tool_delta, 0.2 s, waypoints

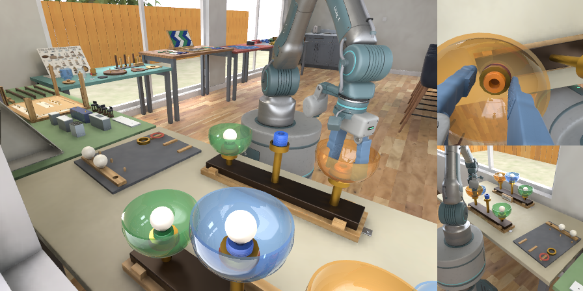R 298 329 574, -3 100 5, -44 -6 90, 61. Base. Camera 484, 0 44 90, 100 -1 0

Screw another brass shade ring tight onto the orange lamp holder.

R500499500500500501484 B500500500
